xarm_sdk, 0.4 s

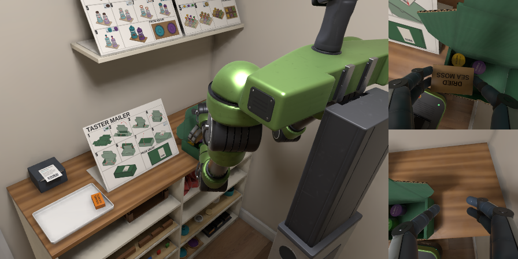R 692 -382 1013, 57 10 -82, 18 -98 0, 49, tips 0 -34 146, 12 33 147, -12 33 146. L 617 -95 981, 35 13 -93, 34 -94 0, 69, tips 0 42 145, 12 -44 146, -12 -44 147. Base. Camera -342 670 1845, 65 -51 -56, -58 -81 6
right.set_servo_cartesian([692.1, -381.8, 1012.9, 179.9, -35.1, 10.2])
right.set_gripper_position(334)
right.move_thumb(0.0, -33.8, 145.6)
right.move_index(11.5, 32.8, 146.9)
right.move_middle(-11.5, 32.9, 146.4)
left.set_servo_cartesian([616.9, -94.9, 981.1, -179.7, -22.0, 19.7])
left.set_gripper_position(463)
left.move_thumb(0.0, 41.8, 145.0)
left.move_index(11.5, -43.9, 146.5)
left.move_middle(-11.5, -43.9, 146.6)
base.move(0.0, 0.0, 0.0)

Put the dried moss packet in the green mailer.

right.set_servo_cartesian([692.1, -381.6, 1013.0, 179.8, -35.0, 10.2])
right.set_gripper_position(336)
right.move_index(11.5, 33.1, 146.9)
right.move_middle(-11.5, 32.6, 146.4)
left.set_servo_cartesian([631.5, -200.5, 961.3, -180.2, -22.1, 11.7])
left.set_gripper_position(363)
left.move_thumb(0.0, 26.3, 143.2)
left.move_index(11.5, -29.6, 145.4)
left.move_middle(-11.5, -30.1, 145.6)
base.move(-0.1, 0.1, 0.0)
